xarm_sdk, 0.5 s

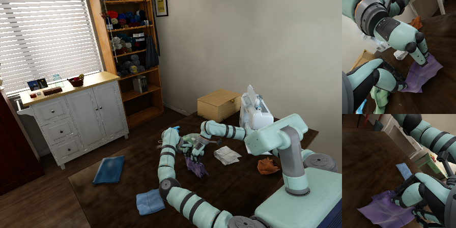R 592 42 116, -1 -1 -100, -2 100 -1, 0, tips 12 28 104, 17 41 105, 3 41 105. L 668 48 116, 0 -3 -100, -1 100 -3, 0, tips 13 -29 105, 18 -40 105, 3 -41 106. Base. Camera -24 540 845, 76 -44 -47, -54 -84 -8
right.set_servo_cartesian([591.5, 42.1, 115.9, -179.7, -0.4, -179.0])
right.set_gripper_position(2)
right.move_thumb(12.3, 28.1, 104.2)
right.move_index(17.5, 40.5, 104.8)
right.move_middle(2.9, 41.1, 105.3)
left.set_servo_cartesian([667.8, 47.5, 116.0, -178.5, -0.2, -179.3])
left.set_gripper_position(0)
left.move_thumb(12.8, -28.5, 105.3)
left.move_index(18.2, -39.9, 104.7)
left.move_middle(2.5, -40.6, 105.7)
base.move(0.0, 0.0, 0.0)

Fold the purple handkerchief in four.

right.set_servo_cartesian([590.6, 95.7, 91.7, -180.2, -0.2, -179.0])
right.set_gripper_position(0)
right.move_thumb(13.5, 38.4, 100.4)
right.move_index(16.8, 33.8, 101.9)
right.move_middle(3.3, 36.7, 102.9)
left.set_servo_cartesian([667.9, 101.4, 92.4, -174.7, -0.4, -179.2])
left.set_gripper_position(1)
left.move_thumb(13.9, -43.7, 100.3)
left.move_index(16.7, -31.7, 101.5)
left.move_middle(3.4, -36.5, 103.6)
base.move(0.2, 0.1, 0.0)
